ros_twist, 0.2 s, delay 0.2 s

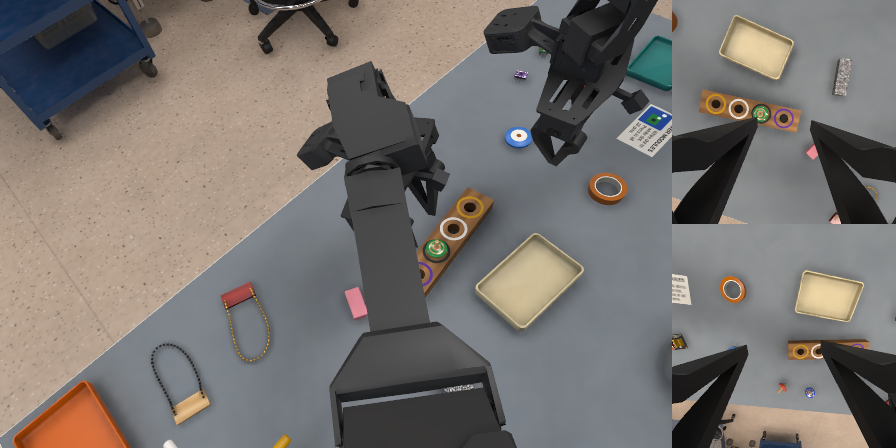R 268 -86 1051, 3 0 -100, -2 100 0, 66. L 359 91 1014, -29 -5 -96, -14 99 -1, 48. Camera 175 365 1541, 42 -35 -84, -78 -61 -14

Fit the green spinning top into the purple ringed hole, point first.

right_twist: {linear: {x: 0.000, y: 0.000, z: 0.000}, angular: {x: 0.00, y: 0.00, z: 0.00}}
right_gripper: {position: 0.066}
left_twist: {linear: {x: 0.020, y: -0.059, z: -0.158}, angular: {x: -0.05, y: 0.40, z: 0.20}}
left_gripper: {position: 0.048}
